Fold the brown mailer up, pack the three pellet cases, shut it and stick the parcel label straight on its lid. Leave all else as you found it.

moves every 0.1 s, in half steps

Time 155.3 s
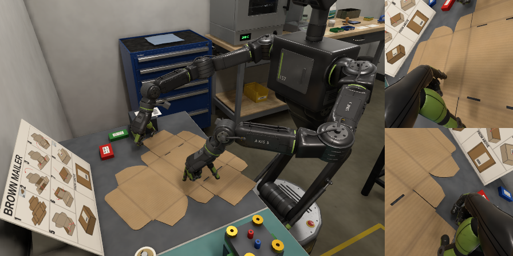C535 R444671469509599512443515419028t516516607i517575607m506543574r490540566l478539559e508612534 L502667409514599499599486494072t515512623i516395624m506457574r490460566l479461560e594613389

R502514502t500503499i500497499m500500499 L500514502
R502518502t500508498i501492498m500500497r500500497l501500498 L500516502
R505520503t500502499i500499500m500501500r500501500l501500500 L502520500e495506505
R505520503i499502501m500500501r500500501 L502520500e497506505
R504512501l500500501 L502512502e496502503
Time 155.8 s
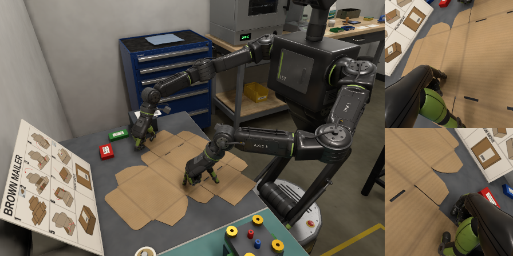C535 R443677469509599512443515419023t516520606i517573607m506544574r490540566l479539559e509615532 L502672409514599499599486494072t515512623i515394624m506457574r490460566l479461560e593615390

Le496502503
Ri500502501
hold
hold
R508498507i499502501 L502504502
R513498514i499503501 L502506500
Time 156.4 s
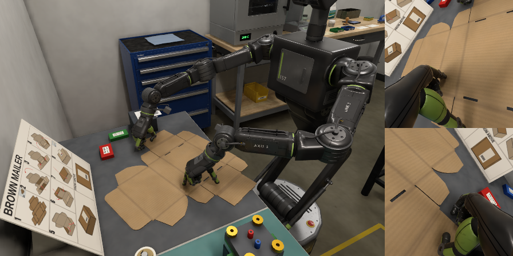C535 R444677469509599512443515419024t516520606i516574608m506543574r490540566l479539559e509615533 L502672409513599499599487494072t515512623i515394624m506457574r490460566l479461560e593615390

R516500517 L504508501502500498500
R516500517e494498530 L504508501
R520500518
R525500521i500499500 L502508500
R529500522i500498500
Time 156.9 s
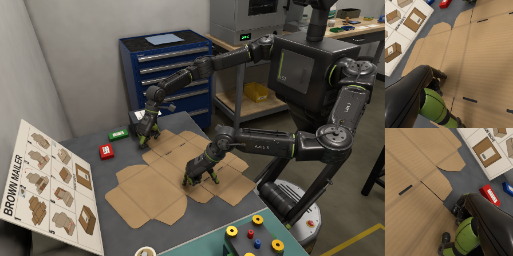C535 R449677474508599512443515419026t516520606i516577608m506543574r490540566l479539559e507615544 L502672409512599500599488494072t515512623i515394624m506457574r490460566l479461560e594615390

R531500522i500497500
R531500520i500496500
R530500518
R530500516
R530500516i500497499
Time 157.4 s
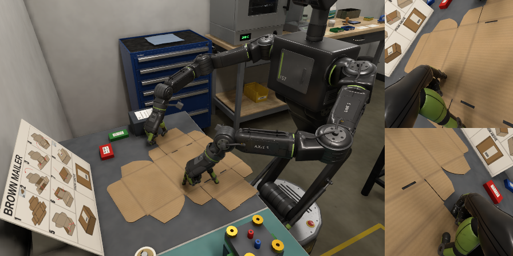C535 R456677479509599512443515419025t516520606i516575608m506543574r490540566l479539559e508616555 L502672410512599500599488494072t515512623i516394624m506457574r490460566l479461560e594615390

R530500516
R532498516 Li499501500
R532498514i500497500
R529496512
R520488506
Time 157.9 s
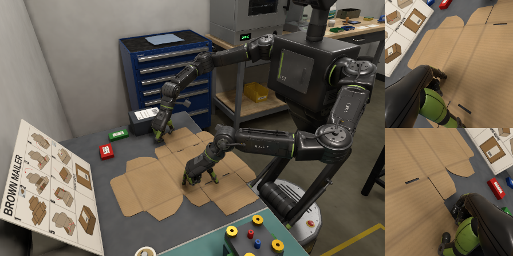C535 R464677483509599512443515419024t516520606i516574608m506543574r490540566l479539559e509617563 L502672410512599500599488494072t515512623i516395624m506457574r490460566l479461560e594615390

R508478500 L505504497
R503458493498498500500i500499499 L505480497
R506444489496496503500 L504454499
R530438479491486506500i500502500 L504440509500506500500
R557440470484476510500e503486526 L506448519501514504500
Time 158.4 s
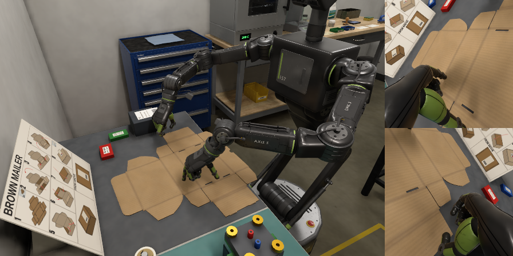C535 R467666480506599509447511416023t516520606i517573607m506543574r490540566l479539559e509613566 L502665410513599500599487492072t515512623i515395624m506457574r490460566l479461560e593612389

R573446466480472510500e503488526 L508462527502522508500i500499500
R577452468478474511500 L507474531502528510500
R580464471479476508500 L505480534502530510500
R585474476483476506500 L505480536502532510500
R592482479484478503500 L507482535502532510500
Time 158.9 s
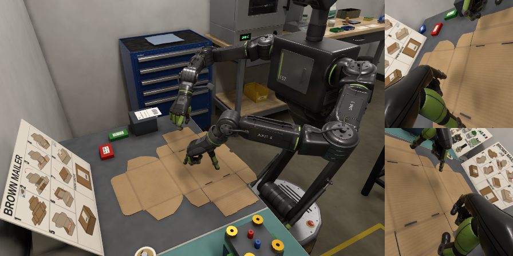C535 R487655471497600491468491406024t516520606i517574607m506543574r490540566l479539559e511613573 L503658419505600499594495467072t515512623i515394623m506457574r490460566l479461560e595612388

R597490484484480503500 L507484533504530509500
R601496487484480503500 L505488522503518505500
R601498487484480503500 L504494507500506502500
R601500487484482503500
R595500486486482501500
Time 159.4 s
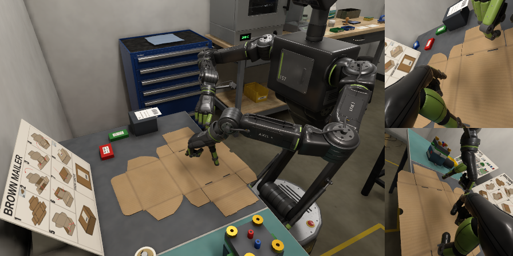C535 R514654467496597476486476404024t516520606i517574607m506543574r490540566l479539559e514618578 L504656423500600500589500454072t515512623i515394623m506457574r490460566l479461560e596612388

R560498492492488500500
R522498497
hold
hold
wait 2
L502498502
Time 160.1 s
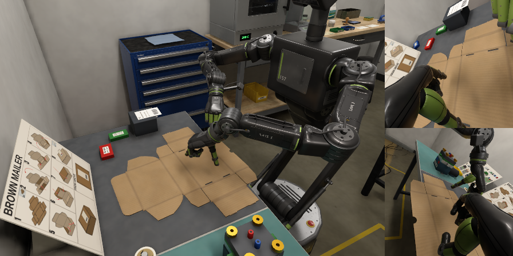C535 R521654466498596472491472404024t516520606i517574607m506543574r490540566l479539559e514620578 L503656423500600500589500454072t515512623i515394623m506457574r490460566l479461560e596612388

R500500500
hold
hold
hold
R512518510486504503500 L505538503e501514504
R524538517473508506500 L508574507e506530507
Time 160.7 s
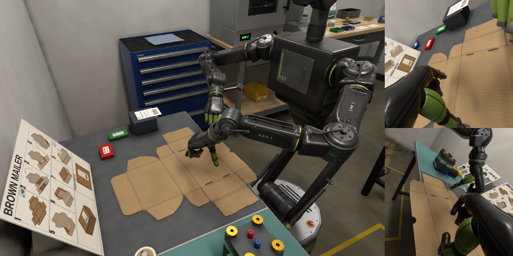C535 R522656466497595469490469405024t516520606i517574607m506543574r490540566l479539559e516621580 L504659423500600500589500454072t515512623i515394623m506457574r490460566l479461560e596613388

R529548522466508505500 L508580509e506536509
R529548522468508505500 L507564505e504530507
R524550519474508503500 L504548501
R519552512480506502500 L502534500
R509556506488502502500 L502518500
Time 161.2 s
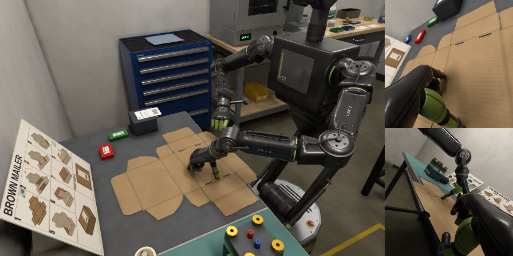C535 R528669470491584446485445418024t516520606i517574607m506543574r490540566l479539559e533637592 L504674425500600500589500455074t515514622i515394624m506457574r490460566l479461560e597620390

R502556502
R489542494 Lt501497501i501500500
R481524486
R474508483 Lt501496501
R474500483
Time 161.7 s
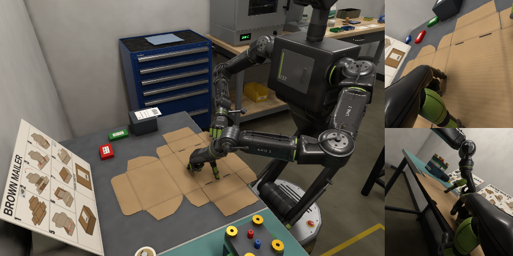C535 R525678468491583444486444419024t516520606i517574607m506543574r490540566l479539559e535641589 L504674425500600500589500455074t515515622i515394624m506457574r490460566l479461560e596620390

R481496490 Lt501495502
hold
R500498500 Lt500494502
Lt500494502
Lt500493502
Li501501500
Rt500499500
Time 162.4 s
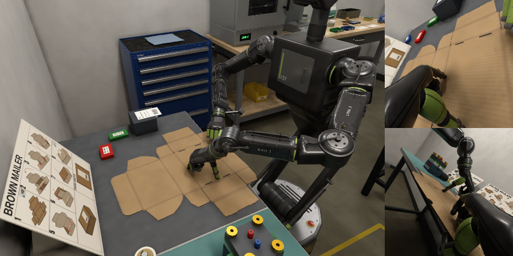C535 R522678467490583444486444419024t516520606i517574607m506543574r490540566l479539559e533641588 L504674425500600500589500455074t515514622i515394623m506457574r490460566l479461560e596620390

L504520499t500493502
L504522499
Rt501500500 L506522499t501491503i501502501
Rt500500501 Li501504502
Rt500501500 Li501506502
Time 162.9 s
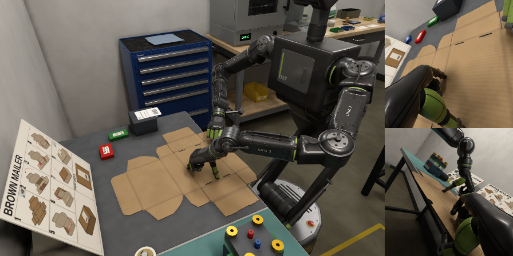C535 R522678467490583444486444419025t517519607i517574607m506543574r490540566l479539559e533641588 L504674425500600500589500455074t515514622i515394624m506457574r490460566l479461560e596620390

Lt501490503i501507502
Li501508502
Li501509502
R499486496508500498500 Lt500489503i501510503
R496464491522500495500 Lt500488503i501511503
R489450488532500495500e427428464 Li501513504
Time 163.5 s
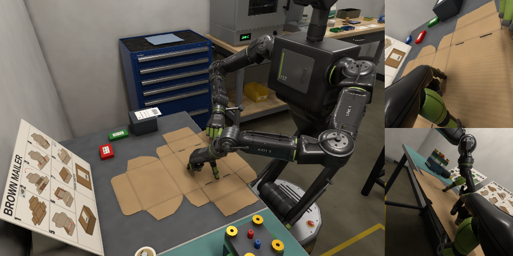C535 R522674467492588453484452413025t518519607i517574607m506543574r490540566l479539559e528636586 L504674425499600500589501455074t515515622i515395624m506457574r490460566l479461560e596620390

R482450483538500494500t499500500 Lt501487504
R475454479537500492500
R468460474533500493500 Lt501486504i502512503
R459466470528498496500t498502499 Lt501485504
R452474465522498497500t498503498
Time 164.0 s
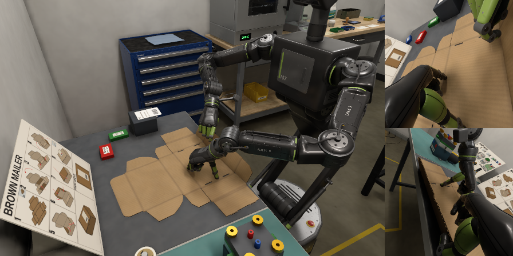C535 R514666462497598481483480403026t518517607i517574607m506543574r490540566l479539559e513620572 L504674425499600500589501455072t516514623i515397624m506457574r490460566l479461560e596620390

R448488464516500497500
R448502466514500497500 Lt500485504
R455512471510500498500t497503498
R467514478
Lt499486504
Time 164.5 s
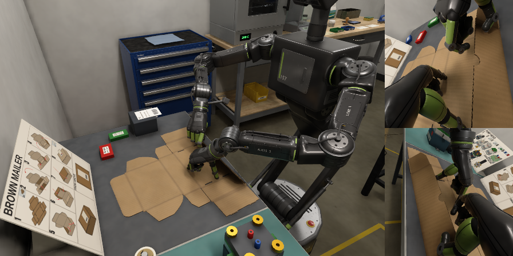C535 R503667456499599489482489402024t517520605i517574607m506543574r490540566l479539559e509617561 L504674425499600500589501455072t516513623i515397624m506457574r490460566l479461560e596620390

R502498500498500502500
R519488514496500503500 Lt499485504i502512503
R537480529494500501500t498501500
R542486546492500502500t499500500
R540498563492500502500t499499501e519496574
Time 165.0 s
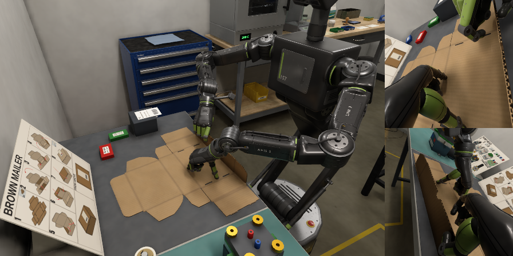C535 R511664464497599484482484403023t516521605i517574607m506543574r490540566l479539559e510617568 L504674425499600500589501455071t516513623i515397624m506457574r490460566l479461560e596620390

R530504555494500501500 Lt498485504
R516504527t501499501
hold
hold
Rt500499500 Lt498484504
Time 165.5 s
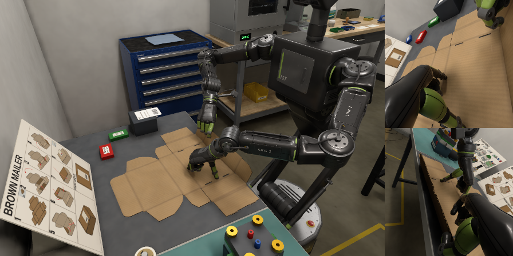C535 R513665469497598483483482403024t516520606i517574607m506543574r490540566l479539559e513617577 L504674425499600500589501455071t515513623i515397624m506457574r490460566l479461560e596620390

hold
hold
R500500498
hold
hold
Lt498483504
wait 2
Lt498483503
hold
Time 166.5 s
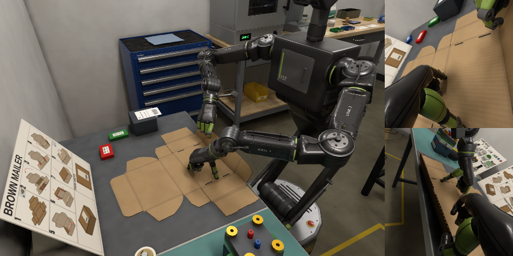C535 R513665469497598483483482403025t516519606i517574607m506543574r490540566l479539559e513617576 L504674425499600500589501455071t515513623i515397624m506457574r490460566l479461560e596620390

hold
hold
hold
Lt498482504
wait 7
Lt498482504
hold
hold
hold
hold
hold
Lt498483504
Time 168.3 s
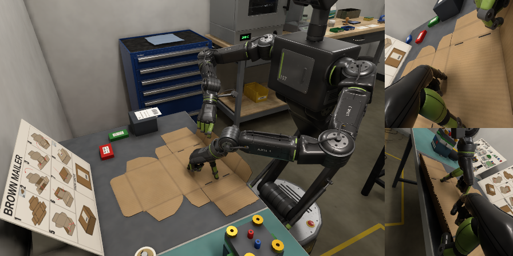C535 R513665469497598483483482403025t516519606i517574607m506543574r490540566l479539559e513617576 L504674425500600500589500455071t515512623i515397624m506457574r490460566l479461560e596620390

Li503512503
hold
hold
Li502512503
hold
hold
Lt498484504
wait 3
Lt497485504
Lt497485503
hold
Lt497486503
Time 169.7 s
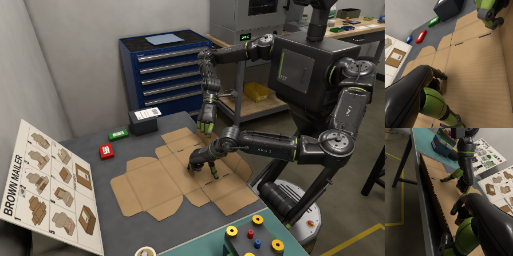C535 R513665469497598483483482403025t516519606i517574607m506543574r490540566l479539559e513617576 L504674425499600500589501455070t515512622i516397624m506457574r490460566l479461560e596620390

Lt497488504
Lt497489504
Lt497490503
Lt497488502
Lt497488502i501511503
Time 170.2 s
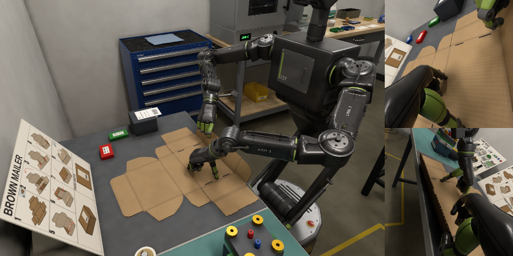C535 R513665469497598483483482403025t516519606i517574607m506543574r490540566l479539559e513617576 L504674425499600500589501455072t515514622i516397625m506457574r490460566l479461560e596620390

hold
hold
Lt498487503
Li502511502
Li502510502
hold
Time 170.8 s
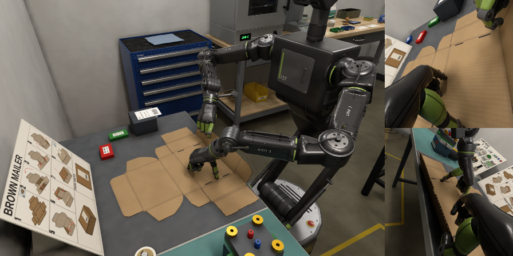C535 R513665469497598483483482403025t516519606i517574607m506543574r490540566l479539559e513617576 L504674425499600500589501455072t515513622i515397624m506457574r490460566l479461560e596620390

hold
Lt498486504i502511503
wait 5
Lt499486504
hold
hold
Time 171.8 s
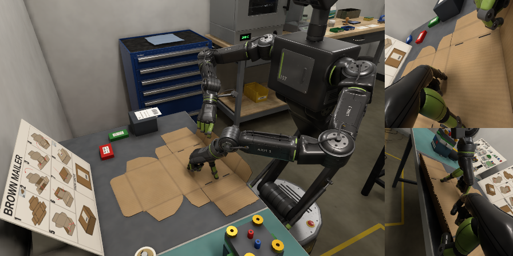C535 R513665469497598483483482403025t516519606i517574607m506543574r490540566l479539559e513617576 L504674425499600500589501455070t515512623i515397625m506457574r490460566l479461560e596620390

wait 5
Lt499486503
hold
hold
Lt499486503
hold
hold
hold
hold
Li501512503
hold
hold
hold
Lt499485504
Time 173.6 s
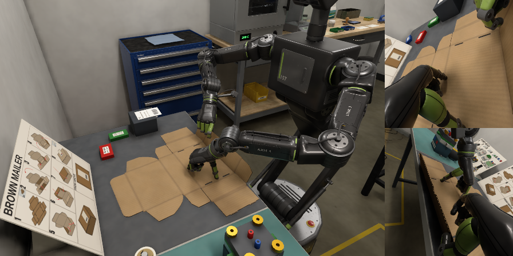C535 R513665469497598483483482403025t516519606i517574607m506543574r490540566l479539559e513617576 L504674425499600500589501455071t515513623i515397625m506457574r490460566l479461560e596620390

hold
hold
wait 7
Lt500485503
Li502511502
hold
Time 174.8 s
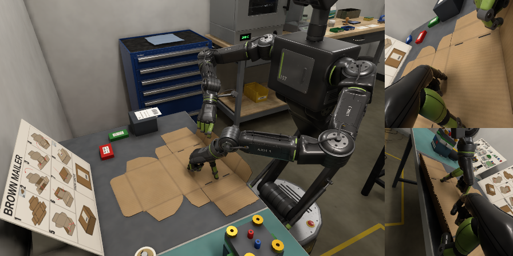C535 R513665469497598483483482403025t516519606i517574607m506543574r490540566l479539559e513617576 L504674425499600500589501455071t515512623i515397625m506457574r490460566l479461560e596620390

Lt500485503
hold
Li502512503
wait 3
L508524498
hold
Lt499487503
Lt499488503
Lt499489503
hold
Li501511503
hold
hold
Lt499489502
hold
hold
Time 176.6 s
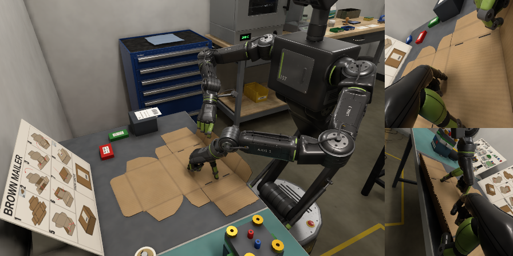C535 R513665469497598483483482403025t516519606i517574607m506543574r490540566l479539559e513617576 L504674425499600500589501455071t515513622i515398625m506457574r490460566l479461560e596620390

hold
Lt499490502
hold
hold
Lt499491502
hold
Lt499492502
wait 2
R483514528494502501500
R469530556488506502500
R463534565486506503500 Lt499492502
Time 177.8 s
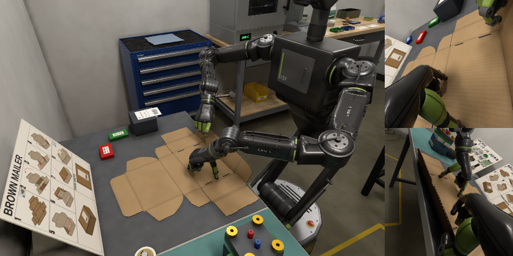C535 R510668475496598479481478404025t516519606i517574607m506543574r490540566l479539559e516617583 L504674425499600501589501455071t515514622i515398625m506457574r490460566l479461560e596620390

R462526553488502502500
R462510524492490502500e499464516
R462492496498480500500e479456486 Lt499493501
R459484478504476497500e475476466
R465488469506472491500t502500500e476502454
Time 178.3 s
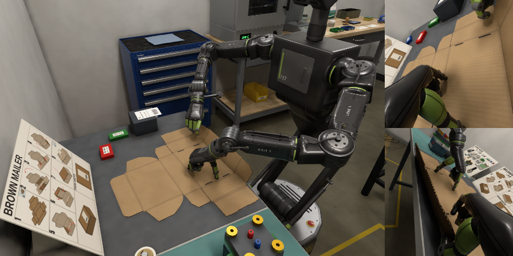C535 R499670480498596473491473404025t516519606i517574607m506543574r490540566l479539559e516610586 L504674425499600500589501455071t515513622i515398625m506457574r490460566l479461560e596620390

R473488459505470487500 Lt499494501i502510502
R482488453505468485500
R492490451505466483500
R502492449505466483500t499501500
R511494447503468487500 Li502511503
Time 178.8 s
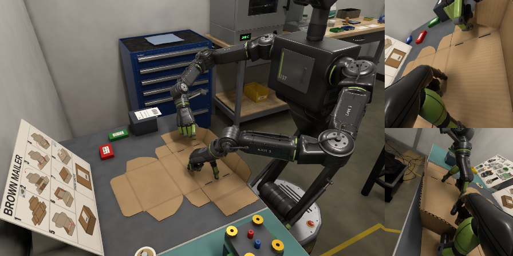C535 R496668468520596480516477404025t518519606i517574607m506543574r490540566l479539559e510616567 L504674425499600500589501455072t515514622i516398625m506457574r490460566l479461560e596620390

R522494448500468490500t498501500
R531496455498468492500
R541498463497472495500t498501500 Li501511502
R547500472496476499500
R551504481495480503500e501504484
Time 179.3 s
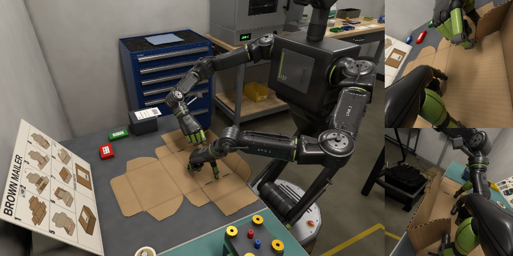C535 R505667457530594486540474412024t516519606i517574607m506543574r490540566l479539559e509620551 L504674425499600501589501455072t515514622i516398625m506457574r490460566l479461560e596620390

R553506489493486506500e500502500
R554508497493492508500
R546508503495496507500
R523504503
R500494500500502502500 Lt498493502
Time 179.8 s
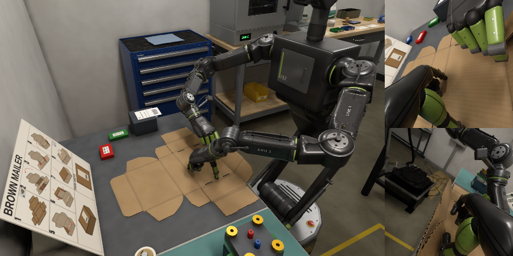C535 R516669456526595483549472417024t515520606i517574607m506543574r490540566l479539559e509620553 L504674425499600501589501455071t515514622i516398624m506457574r490460566l479461560e596620390

R480478494502506508500t501500500
R466460495505510515500
R453448500506514517500 Lt498493501
R440442508506518517500
R430440517506522517500
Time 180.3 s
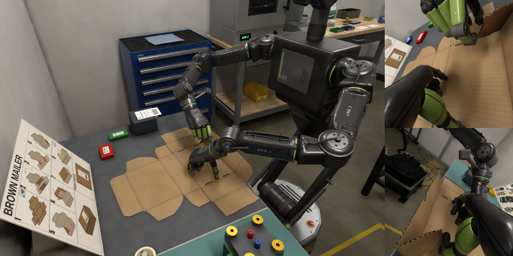C535 R505659456513598485542481411024t516520606i517574607m506543574r490540566l479539559e507612555 L504674425499600501589501455072t515514622i515398624m506457574r490460566l479461560e596620390

R440450517505520513500e494456520 Li501511503
R469474510 Lt498493502
hold
R500500500500500502500
Li501510502
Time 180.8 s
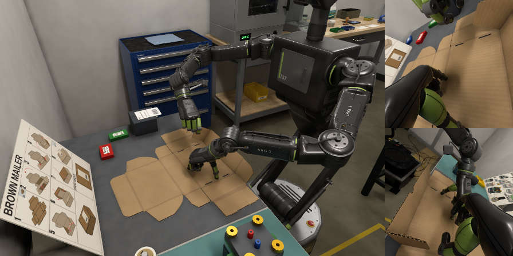C535 R497652459506599487535486408024t516520606i517574607m506543574r490540566l479539559e506606557 L504674425499600501589502455072t515515622i515399625m506457574r490460566l479461560e596620390

Lt498493501
R502498498
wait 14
Lt499494501
hold
hold
hold
hold
hold
Li502511502
hold
hold
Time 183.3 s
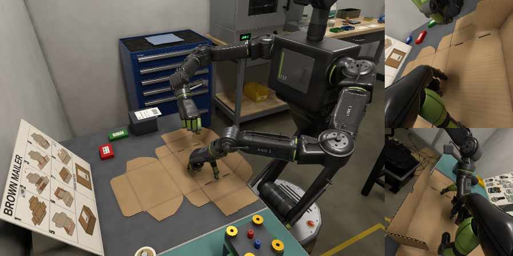C535 R497652459505599487535486408024t516520606i517574607m506543574r490540566l479539559e506606557 L504674425499600501589501455072t515514622i516398624m506457574r490460566l479461560e596620390

hold
Li501511503
hold
Lt498494501
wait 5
R460512506502512500500
R419524511502526500500
R400530513502530500500
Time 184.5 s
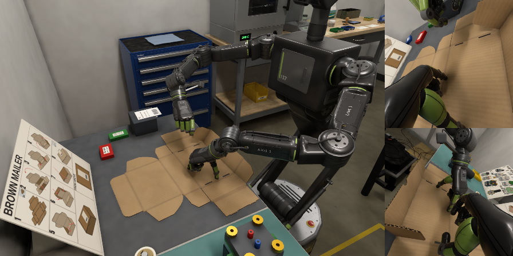C535 R488655460504599487526486405024t516520606i517574607m506543574r490540566l479539559e506607557 L504674425499600501589501455071t515514622i515398625m506457574r490460566l479461560e596620390

R402530512502530502500
R403530514502530502500e497502478
R405530514502528502500
R414534510502526502500
R430544508502522502500
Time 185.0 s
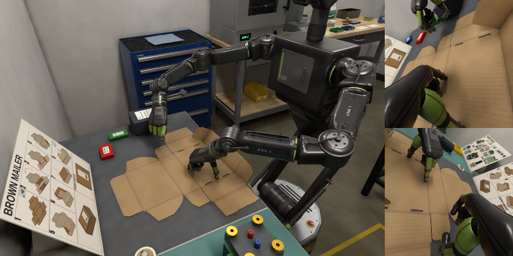C535 R462664463501599489500489401024t516520606i517574607m506543574r490540566l479539559e506610550 L504674425499600501589501455071t515514622i515398625m506457574r490460566l479461560e596620390

R458554505502514502500
R486562501
R500550498
R500532500
R502514500
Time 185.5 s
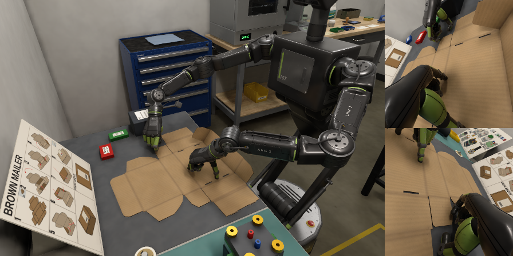C535 R457677464500599489495489401024t516520606i517574607m506543574r490540566l479539559e508616544 L504674425499600501589501455071t515514622i515398625m506457574r490460566l479461560e596620390

R502504500
Rt500499500
hold
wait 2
R504500497
R507500492t501499501
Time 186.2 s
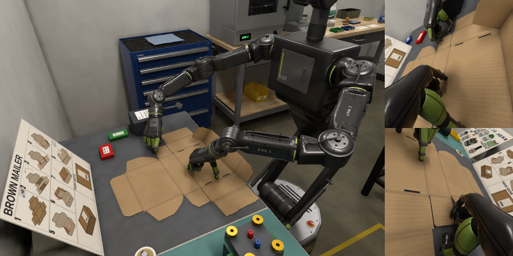C535 R457677464500599490495490401025t516519606i517574607m506543574r490540566l479539559e508616544 L504674425499600501589501455071t515514622i515398625m506457574r490460566l479461560e596620390

R508502488
R508502488
R506502491
R506502491
hold
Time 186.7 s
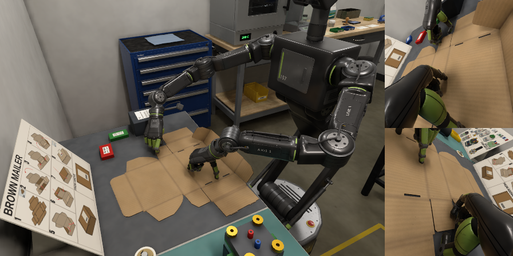C535 R458677462500599490495490401025t516519606i517574607m506543574r490540566l479539559e508616543 L504674425499600501589501455071t515514622i515398625m506457574r490460566l479461560e596620390

R503502495
R503502495t501500500
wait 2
Li501511502
Rt502500500
hold
Rt502501500
R505502495
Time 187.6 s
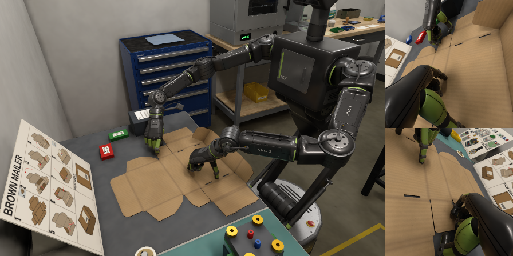C535 R458677461500599490495490401025t517519606i517574607m506543574r490540566l479539559e508617542 L504674425499600501589501455071t515514622i515398624m506457574r490460566l479461560e596620390

R505502493
Rt501500501
hold
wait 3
R505502493
R506502491
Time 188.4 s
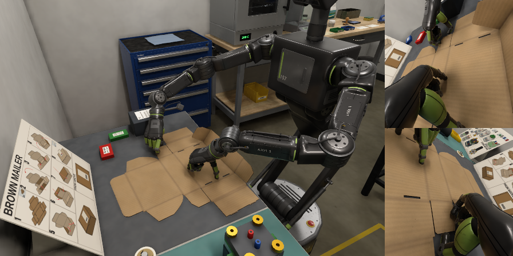C535 R458677461500600490494490401025t517519607i517574607m506543574r490540566l479539559e508616542 L504674425499600500589501455071t515514622i515398624m506457574r490460566l479461560e596620390

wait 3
Rt502501500
hold
R505500495496500499500
R504496497492500500500
R504492499488500501500t503501499
R504488499484500501500
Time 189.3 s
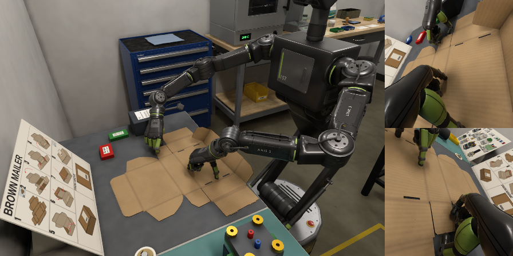C535 R459677461499599485495485401025t517519607i517574607m506543574r490540566l479539559e508618544 L504674425499600501589501455071t515514622i515398624m506457574r490460566l479461560e596620390

R504484499480500500500t503502499 Lt499494502
R505480497474500501500e505514532
R507478494472500502500
R507474494472500502500t504501499
R509474492474500501500
